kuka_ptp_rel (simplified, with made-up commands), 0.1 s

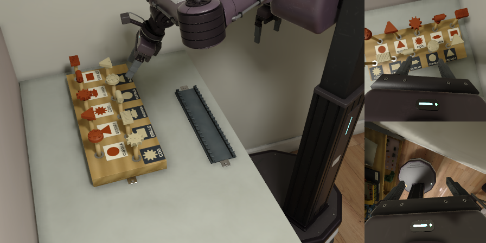R joints -27 11 -21 132 -1 -102 25, 277 -131 868, 0 0 -100, 0 -100 0, 110. L joints 78 104 -92 132 -68 -36 160, 353 466 984, 35 36 -87, 72 -70 0, 69. Torso joints 791. Base. Camera -527 1123 1788, 51 -51 -69, -70 -71 0

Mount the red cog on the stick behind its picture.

END
